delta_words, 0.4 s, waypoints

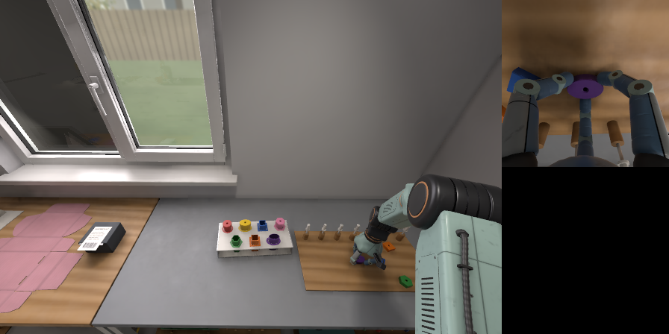R 450 773 421, -1 100 0, -84 -1 54, 38, tips 0 -27 146, 23 13 147, -23 14 147. Base. Camera 799, 0 58 81, 100 0 0

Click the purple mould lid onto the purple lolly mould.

R left 13 up 15 away 2 close 17t500508498i490495495m510494495 B500500500
